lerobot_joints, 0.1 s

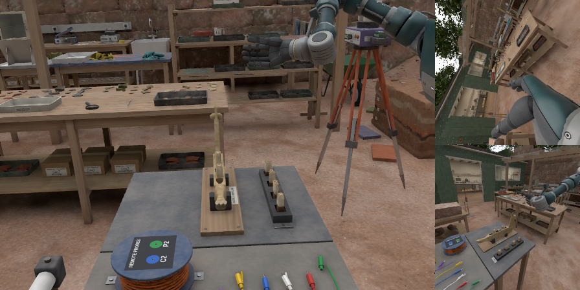R joints 121 20 -122 118 -148 102 53, 607 -50 429, 97 21 15, 25 -90 -35, 96, tips 15 -12 123, 21 106 124, 4 106 125, -13 107 122, -28 104 102. Torso joints 776. Base. Camera 453 1146 558, 20 -91 -35, -98 -20 -4
{"j1.pos": 121.0, "j2.pos": 20.3, "j3.pos": -121.6, "j4.pos": 118.0, "j5.pos": -147.9, "j6.pos": 102.0, "j7.pos": 52.9, "grip.pos": 100, "thumb_x.pos": 14.9, "thumb_y.pos": -12.0, "thumb_z.pos": 123.1, "index_x.pos": 21.1, "index_y.pos": 105.6, "index_z.pos": 124.3, "middle_x.pos": 3.9, "middle_y.pos": 106.3, "middle_z.pos": 125.3, "ring_x.pos": -12.6, "ring_y.pos": 106.7, "ring_z.pos": 121.6, "little_x.pos": -28.2, "little_y.pos": 104.3, "little_z.pos": 102.2, "t1.pos": 776.0, "forward.pos": 0.0, "left.pos": 0.0, "turn_left.pos": 0.0}

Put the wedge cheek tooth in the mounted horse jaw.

{"j1.pos": 121.0, "j2.pos": 20.3, "j3.pos": -121.5, "j4.pos": 118.0, "j5.pos": -147.8, "j6.pos": 102.0, "j7.pos": 52.9, "grip.pos": 100, "thumb_x.pos": 14.9, "thumb_y.pos": -12.0, "thumb_z.pos": 123.1, "index_x.pos": 21.1, "index_y.pos": 105.6, "index_z.pos": 124.3, "middle_x.pos": 3.9, "middle_y.pos": 106.3, "middle_z.pos": 125.3, "ring_x.pos": -12.6, "ring_y.pos": 106.7, "ring_z.pos": 121.6, "little_x.pos": -28.2, "little_y.pos": 104.3, "little_z.pos": 102.2, "t1.pos": 776.0, "forward.pos": 0.0, "left.pos": 0.0, "turn_left.pos": 0.0}
